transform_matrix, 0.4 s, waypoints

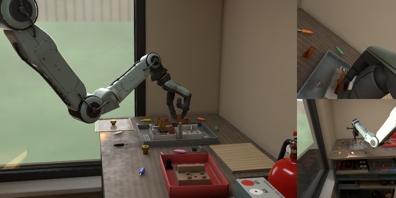R 683 274 86, 0 -2 -100, 99 -12 1, 3, tips 20 40 149, 22 70 150, 8 54 76, -14 52 68. Base. Camera 219 -1144 500, 22 95 -22, 97 -23 0
matrix: 0.123 0.992 0.004 0.683 0.992 -0.123 -0.021 0.274 -0.021 0.007 -1.000 0.086; gripper: 0.003; thumb: 0.020 0.040 0.149; index: 0.022 0.070 0.150; middle: 0.008 0.054 0.076; ring: -0.014 0.052 0.068
base: 0.000 0.000 0.000

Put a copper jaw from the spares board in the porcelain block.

matrix: 0.123 0.992 0.004 0.683 0.992 -0.123 -0.022 0.274 -0.021 0.006 -1.000 0.084; gripper: 0.000; thumb: 0.022 0.053 0.144; index: 0.024 0.059 0.146
